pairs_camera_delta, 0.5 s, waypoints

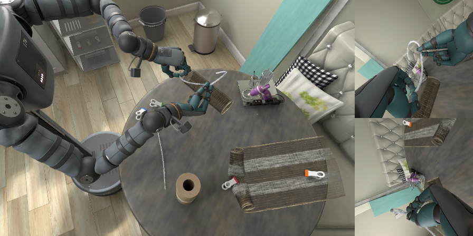R 102 -100 666, 52 -84 15, 58 47 67, 0, tips 15 35 126, 24 48 125, 7 51 126, -10 43 56, -22 41 51. L 15 -155 742, 34 40 85, -94 15 31, 0, tips 18 -36 106, 19 -51 108, 7 -45 63, -10 -43 56, -22 -42 51. Camera 1595, 0 -46 -89

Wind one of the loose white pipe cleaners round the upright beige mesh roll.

R: position x=-21 y=-2 z=+21 rotation rx=-10.7 ry=-12.6 rz=-12.3 thumb thumb_x=+1 thumb_y=+19 thumb_z=-7 index index_x=-2 index_y=-7 index_z=-2 middle middle_x=-1 middle_y=-7 middle_z=-4 ring ring_x=+0 ring_y=-1 ring_z=+0 little little_x=+0 little_y=+0 little_z=+0 | L: position x=-18 y=+9 z=+7 rotation rx=+17.7 ry=+20.5 rz=+20.5 grip=+1 thumb thumb_x=+1 thumb_y=-12 thumb_z=-6 index index_x=+3 index_y=+11 index_z=-8 middle middle_x=+0 middle_y=+0 middle_z=+0 ring ring_x=-1 ring_y=+0 ring_z=+1 little little_x=+1 little_y=+0 little_z=+0
